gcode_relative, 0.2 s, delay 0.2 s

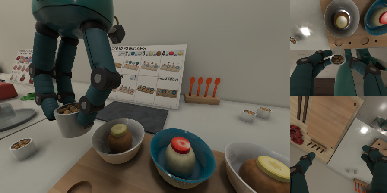R 271 -503 346, 20 -17 -97, -47 85 -25, 112, tips 0 -65 145, 12 64 147, -12 63 147. L 273 150 159, -25 3 -97, -12 -99 0, 28, tips 0 22 145, 12 -24 147, -12 -22 146. Base. Head 19 22. Camera 196 31 221, 88 31 -37, 33 -94 0

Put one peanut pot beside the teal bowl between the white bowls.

T1 G91 G1 X0.0 Y0.0 Z0.0 A0.0 B0.0 C0.0 S112.7
T2 G91 G1 X-7.8 Y-38.9 Z-21.0 A0.2 B-0.1 C2.2 S13.9
